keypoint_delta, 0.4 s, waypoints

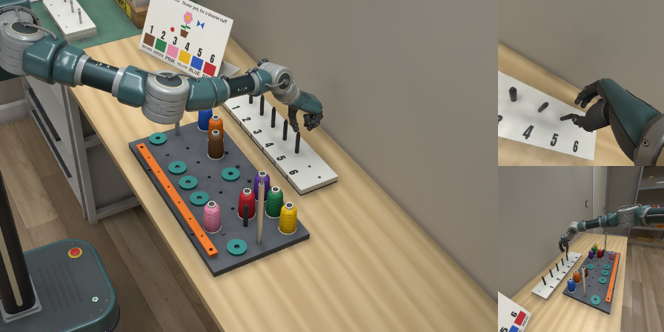R 175 1223 1539, -1 100 0, 92 1 40, 20, tips 15 29 125, 24 64 126, 6 65 126, -10 41 66, -22 39 59. Base. Camera 2140, 2 67 75, 100 -2 0

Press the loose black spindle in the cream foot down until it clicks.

R507509504497500498505500502t500500500i500500500m500500500r500500500l501500500 B500500500
